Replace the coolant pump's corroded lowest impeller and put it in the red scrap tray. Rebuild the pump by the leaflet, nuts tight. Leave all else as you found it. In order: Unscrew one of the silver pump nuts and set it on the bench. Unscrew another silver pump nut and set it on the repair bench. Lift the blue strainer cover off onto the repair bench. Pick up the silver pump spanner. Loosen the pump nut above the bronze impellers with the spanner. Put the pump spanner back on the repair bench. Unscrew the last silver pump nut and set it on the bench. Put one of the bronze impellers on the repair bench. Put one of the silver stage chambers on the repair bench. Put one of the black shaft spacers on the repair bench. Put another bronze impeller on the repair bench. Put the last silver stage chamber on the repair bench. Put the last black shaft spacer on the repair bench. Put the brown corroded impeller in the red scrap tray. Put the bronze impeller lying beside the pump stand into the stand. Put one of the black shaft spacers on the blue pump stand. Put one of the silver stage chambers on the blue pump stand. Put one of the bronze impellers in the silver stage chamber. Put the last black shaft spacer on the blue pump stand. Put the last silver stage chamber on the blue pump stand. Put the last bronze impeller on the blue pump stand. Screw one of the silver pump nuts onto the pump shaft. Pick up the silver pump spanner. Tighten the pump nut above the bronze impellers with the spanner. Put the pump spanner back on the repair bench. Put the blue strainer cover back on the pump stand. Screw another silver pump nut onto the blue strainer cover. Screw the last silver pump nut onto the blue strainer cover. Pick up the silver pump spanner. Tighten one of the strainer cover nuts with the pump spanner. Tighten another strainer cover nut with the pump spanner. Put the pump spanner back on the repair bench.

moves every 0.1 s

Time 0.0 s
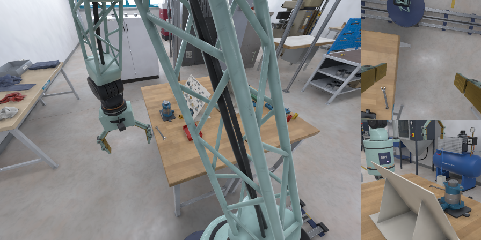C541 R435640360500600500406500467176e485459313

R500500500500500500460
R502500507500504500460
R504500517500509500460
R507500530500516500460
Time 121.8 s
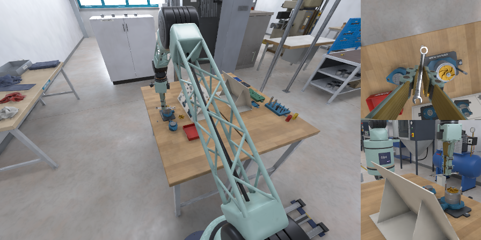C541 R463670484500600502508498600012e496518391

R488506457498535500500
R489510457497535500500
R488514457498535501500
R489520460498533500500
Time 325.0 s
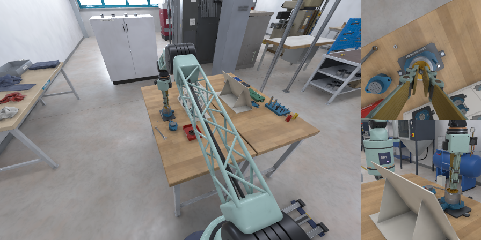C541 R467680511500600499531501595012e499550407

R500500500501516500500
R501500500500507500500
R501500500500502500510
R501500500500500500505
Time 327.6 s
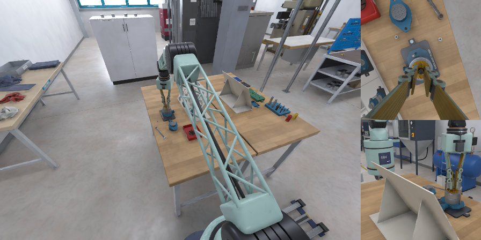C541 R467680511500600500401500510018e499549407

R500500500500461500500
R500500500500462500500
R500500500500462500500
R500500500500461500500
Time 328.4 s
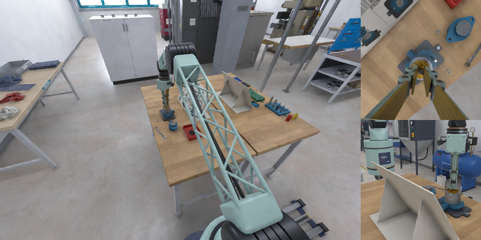C541 R467680511500600500455500411018e499550407

R500500500500462500500
R500501500500461500500
R500500500500461500500
R500500500500461500500
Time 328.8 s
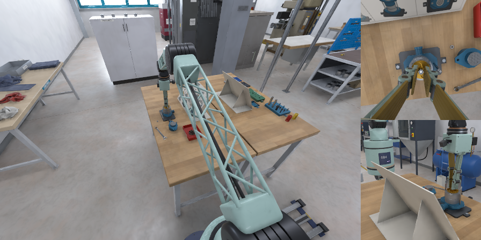C541 R467680511500600499506499400018e499550407

R500500500500461500500
R500500500500462500500
R500500500500462500500
R500500500500461501500
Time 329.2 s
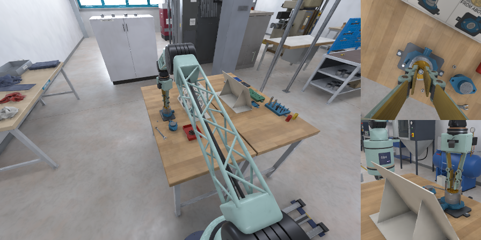C541 R467680511500600500567499426018e498550407

R500500500500461501500
R500500500500461500500
R500500500500461500500
R500500500500464500500
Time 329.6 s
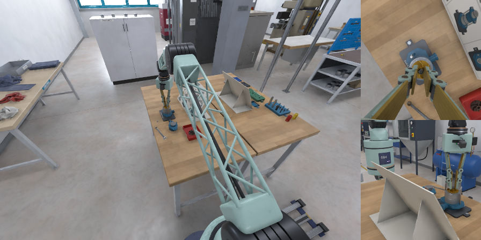C541 R467680511500600500597500478018e499550407

R501500500500473500500
R500500500500483500500
R500500500500493500500
R500500500500499500491
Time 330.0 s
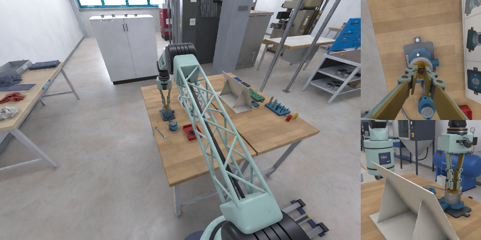C541 R467680511500600500600500506018e499550407

hold
hold
hold
hold
R500500500500500500496
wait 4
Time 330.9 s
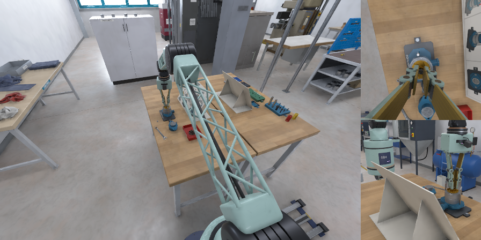C541 R467680511500600499600500506012e499550407

R500500500500509500500
R500500500500519500500
R500500500500529500500
R500500500500536500500
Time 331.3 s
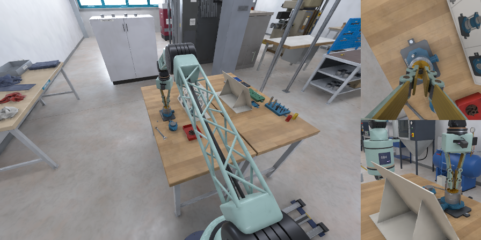C541 R467680511500600499596500472012e499550407

R500500500500539500500
R500500500500539500500
R500500500500539500500
R500500500500539500500
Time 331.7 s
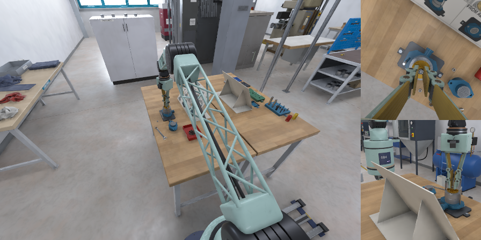C541 R467680511500600500563500422012e499549407

R500500500500539500500
R500500500500539500500
R500500501500539500500
R500500501500539500500
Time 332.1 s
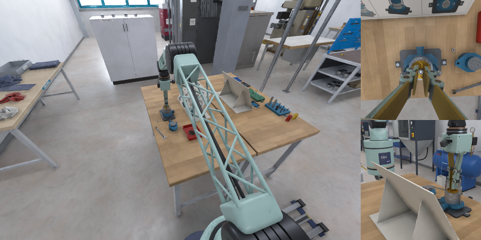C541 R467680511500600500508500400012e499549407

R500500501500539500500
R500500500500539500500
R500500501500538500500
R500500501500538500500
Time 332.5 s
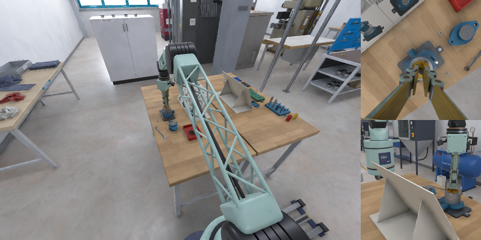C541 R467680511500600500450500413012e499549407

R500500501500539500500
R500500501500539500500
R500500501500539500500
R500500501500539500500
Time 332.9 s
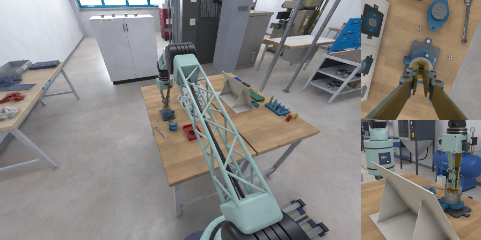C541 R467680511500600500410500457012e499549407

R500500501501539500500
R500500501501539500500
R500500501500538500500
R500500501500538500500
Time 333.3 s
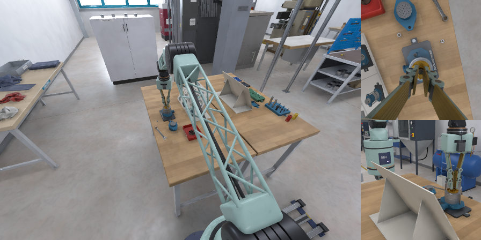C541 R467680511500600500401500516012e499549407

R500500501500539500500
R500500501501539500500
R500500501500539500500
R500500501500539500500
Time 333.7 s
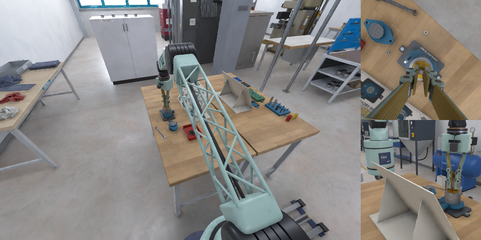C541 R467680511500600500423500564012e499549407

R500500501500538500500
R500500501501539500500
R500500501501539500500
R500500501501539500500
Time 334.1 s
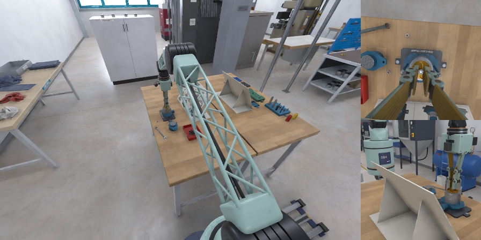C541 R467680511500600500480500598012e498550407

R500500501500539500500
R500500501500539500500
R500500501501536500500
R500500500501527500500
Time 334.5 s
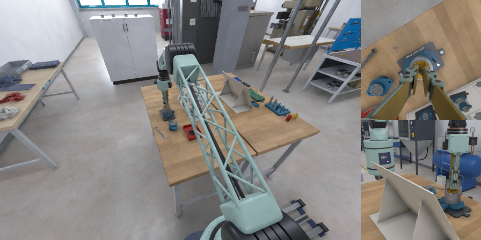C541 R467680511500600500535500594012e498550407

R500500500500517500500
hold
R500500501500501500510
R500500500501500500505
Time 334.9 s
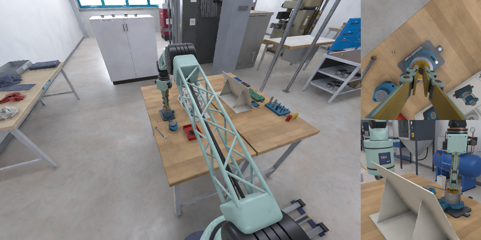C541 R467680511500600500545500589015e498550407

hold
hold
hold
hold
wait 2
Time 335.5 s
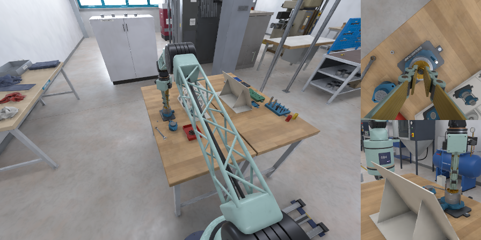C541 R467680511500600500545500589018e498549407

R500500500500491500500
R500500501500481500500
R500500501500471500500
R500500500500463500500
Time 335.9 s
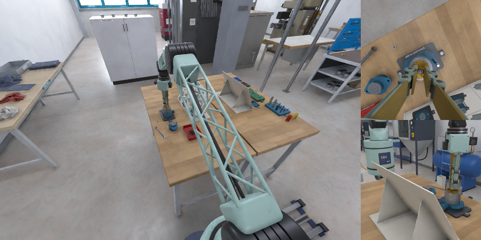C541 R467680511500600500519500598018e498549407

R500500499500461500500
R500500500500461500500
R500500500500461500500
R500500500500461500500
